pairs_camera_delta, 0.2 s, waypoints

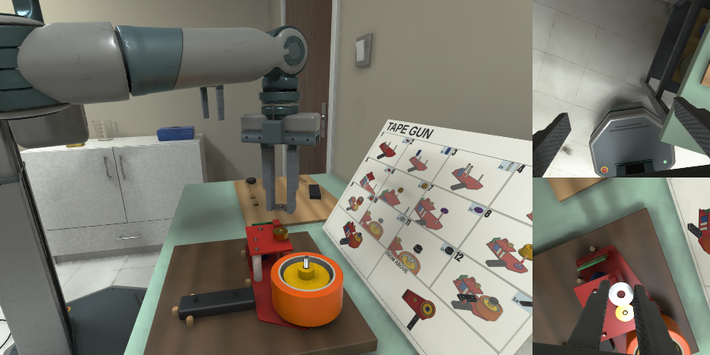R 28 50 514, 3 95 31, 93 9 -36, 29. L -224 -258 1164, 3 95 30, 60 22 -77, 128. Base. Camera 334, -3 -95 -30

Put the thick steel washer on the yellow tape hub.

R: position x=+23 y=+32 z=-106 rotation rx=-0.8 ry=+1.6 rz=+0.1 grip=-4 | L: position x=+0 y=+0 z=+1 rotation rx=+0.0 ry=+0.0 rz=-0.1 | base forward=+0 left=+0 turn_left=+0.0
